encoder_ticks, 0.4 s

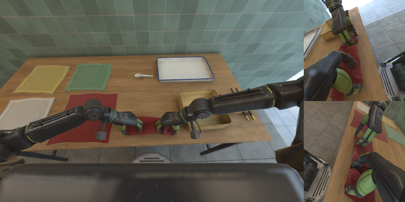R joints 85 48 -124 127 68 -26 9, 267 -76 17, -18 3 -98, 21 98 -1, 50, tips 15 14 124, 24 79 125, 6 79 125, -10 40 66, -21 39 59. L joints 29 56 -59 130 70 -57 -10, 265 99 25, -19 -6 -98, -29 96 0, 50, tips 15 -14 125, 24 -79 125, 6 -79 126, -10 -40 66, -22 -39 59. Torso joints 441. Base. Head 0 57. Camera 92 0 577, 54 0 -84, 0 -100 0
3016,2590,634,3496,2822,1758,2150,50,15,14,124,24,79,125,6,79,125,-10,40,66,-21,39,59,2382,2683,1374,3523,2843,1404,1933,50,15,-14,125,24,-79,125,6,-79,126,-10,-40,66,-22,-39,59,441,0,0,2048,2047,2699

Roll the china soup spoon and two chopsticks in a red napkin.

3012,2614,632,3510,2794,1754,2152,51,15,14,124,24,80,125,7,79,125,-10,40,66,-21,39,59,2372,2707,1376,3540,2832,1416,1928,50,15,-14,125,24,-80,125,6,-79,126,-10,-40,66,-22,-40,59,441,0,0,2048,2047,2699
